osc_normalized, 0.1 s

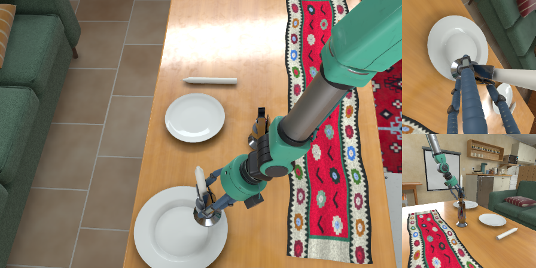R 826 67 683, 55 4 -83, 83 7 55, 70. Camera 708 576 1828, 12 -53 -84, -99 -9 -8

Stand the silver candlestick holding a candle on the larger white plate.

[0.126, 0.053, -0.014, 0.000, 0.000, 0.000, 0.37]
